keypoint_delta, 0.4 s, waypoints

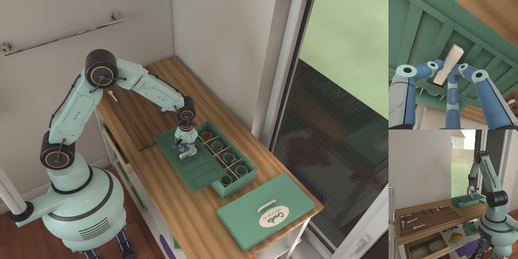R -39 1116 909, -1 100 0, -53 0 85, 8, tips 0 -27 145, 5 1 146, -5 1 146. Base. Camera 1274, 0 73 68, 100 0 0

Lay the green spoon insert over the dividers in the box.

R623517556511500488489499516t500523489i469484473m531484473
